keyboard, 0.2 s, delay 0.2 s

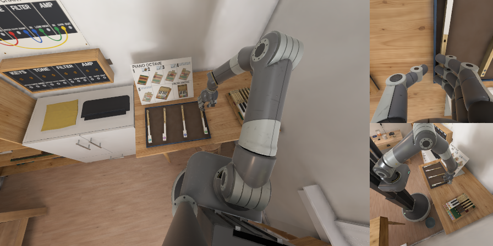R 156 859 564, -5 100 0, -99 -5 -10, 16, tips 0 -20 176, 30 18 178, 0 19 178, -30 18 178. Base. Camera 919, 0 90 44, 100 0 0

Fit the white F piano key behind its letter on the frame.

> f4
